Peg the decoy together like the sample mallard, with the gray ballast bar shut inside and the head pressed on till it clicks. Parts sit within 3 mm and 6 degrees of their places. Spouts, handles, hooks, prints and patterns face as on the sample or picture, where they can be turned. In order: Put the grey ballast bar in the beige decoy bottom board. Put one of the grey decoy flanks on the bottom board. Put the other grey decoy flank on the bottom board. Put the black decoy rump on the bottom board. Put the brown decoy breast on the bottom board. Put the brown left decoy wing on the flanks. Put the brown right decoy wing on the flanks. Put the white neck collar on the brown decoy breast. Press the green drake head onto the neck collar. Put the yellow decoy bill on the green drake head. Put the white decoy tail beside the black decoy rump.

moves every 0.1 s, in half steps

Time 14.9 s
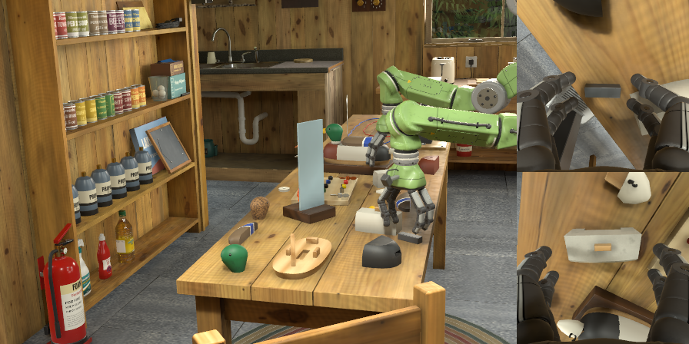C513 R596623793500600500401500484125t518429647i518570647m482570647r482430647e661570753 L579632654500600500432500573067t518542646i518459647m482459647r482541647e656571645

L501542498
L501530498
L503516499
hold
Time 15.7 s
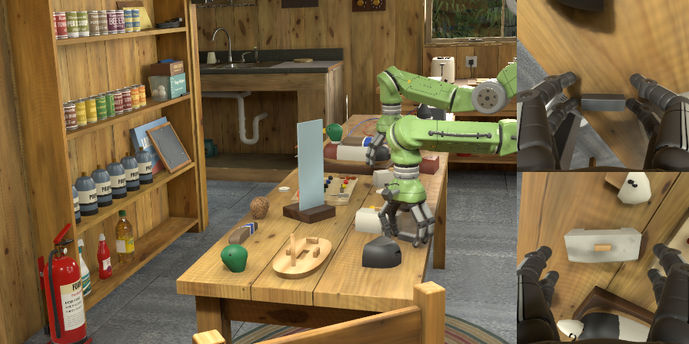C513 R596623793500600500401500484125t518429647i518570647m482570647r482430647e661570753 L580639654500600500432500573062t518539647i518461647m482461647r482539647e656572645

Lt500494500i500509499m500509499r500491499
L501500498t500487498i500520496m500520496r500480496
Lt500482495i500528491m500531491r500469491
Lt500481494i500527491m500533490r500466489
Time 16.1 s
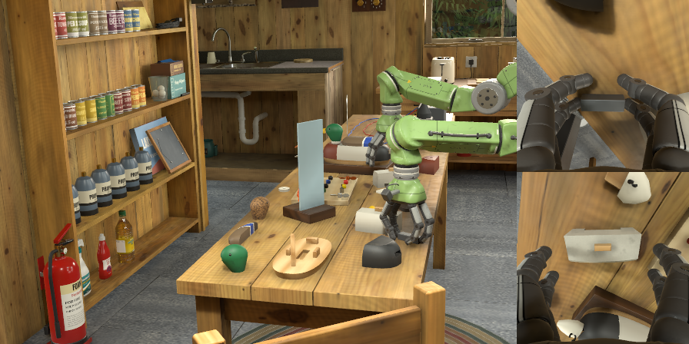C513 R596623793500600500401500484125t518429647i518570647m482570647r482430647e661570753 L579640654500600500432500573028t518524645i518480643m482465646r482535647e656572645

Lt500506502i500489503m500504500r500495500
Lm500505500r500494500
Lm500506500
Lt500505501m500508500r500492500
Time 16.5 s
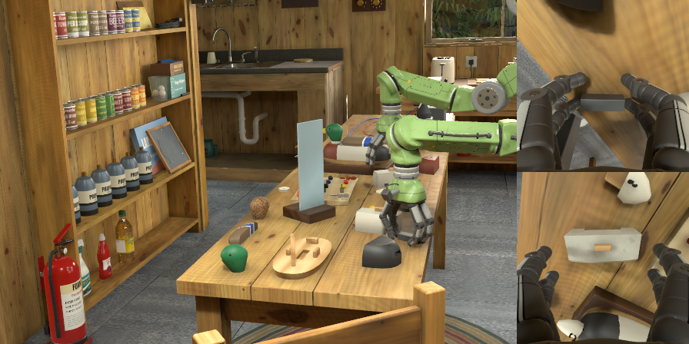C513 R596623793500600500401500484125t518429647i518570647m482570647r482430647e661570753 L579639654500600500432500573043t518530647i518471646m482464647r482536647e656572645

Lr500491499
Lm500509499r500490499
Lm500510499r500489498
Lm500511498r500488498
Lm500512498r500487498
L501496498m500513498r500486498
L503492499m500514498r500485498
L501484498r500484497
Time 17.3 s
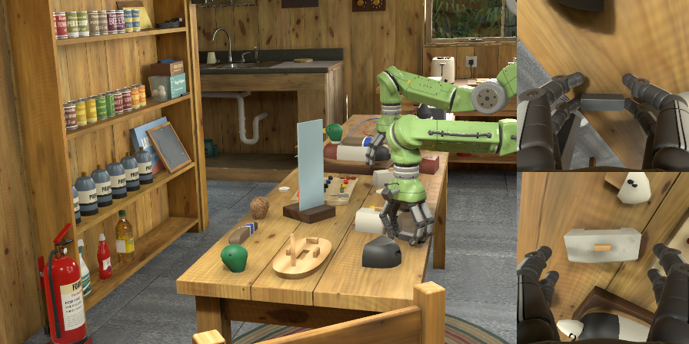C513 R596623793500600500401500484125t518429647i518570647m482570647r482430647e661570753 L580639654500600500432500573045t518531647i518469646m482464647r482535647e656572645

L501472498499500502500m500515497r500484497
L501470498494502508500m500517497r500483497
L504478501487506515500r500482496
L504486498480508523500m500518496
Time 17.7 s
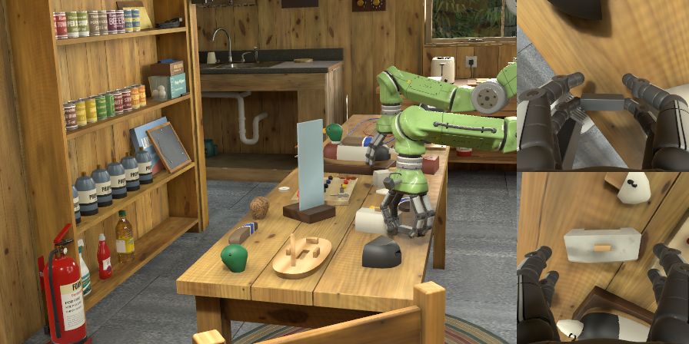C513 R596623793500600500401500484125t518429647i518570647m482570647r482430647e661570753 L579634653492599493434500575045t518531647i518469646m482464647r482535647e660572645

L504492498475508527500m500519496r500481496
L504494498475508529500m500520495r500480495
L505496496475508529500m500521495
R501498498 L503496495477508530500r500479495
